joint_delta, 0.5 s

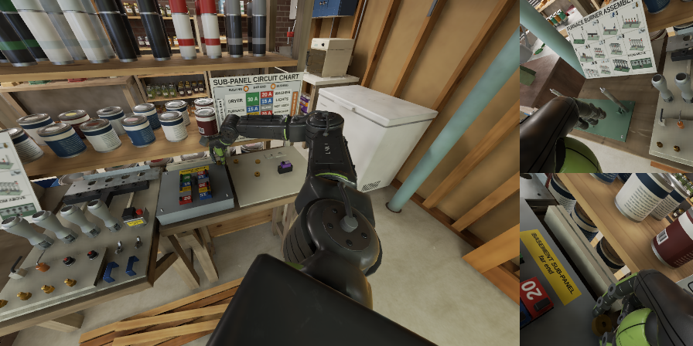R joints 101 79 -110 87 73 -49 35, 515 -526 907, 1 1 -100, 95 -31 0, 2, tips 4 35 125, 27 59 125, 7 44 72, -10 42 64, -21 40 57. L joints 101 30 -68 85 67 -96 49, 574 137 1146, 0 0 -100, -100 0 0, 96, tips 15 12 123, 21 -106 124, 4 -106 125, -13 -107 122, -28 -104 102. Torso joints 379. Base. Head -61 40. Camera 64 -77 1358, 37 -67 -64, -88 -48 0

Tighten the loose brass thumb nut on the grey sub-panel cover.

R500500500501500499501498t516511495i492489495m500500500r500500499l500500500 B500500500
